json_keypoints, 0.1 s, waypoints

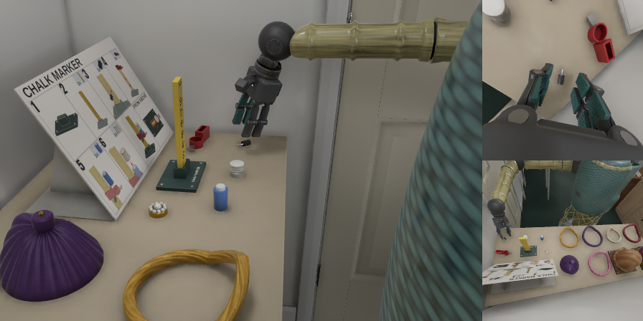R 886 -19 69, 23 21 -95, 96 10 26, 44. Camera -90 351 518, 83 -30 -47, -34 -94 1
{"arm": {"points": [857.9, -44.0, 183.4, 854.8, -22.2, 61.1, 916.7, -16.0, 77.6]}}

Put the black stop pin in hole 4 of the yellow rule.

{"arm": {"points": [899.6, -49.8, 179.0, 873.2, -49.3, 57.6, 935.4, -33.3, 61.2]}}
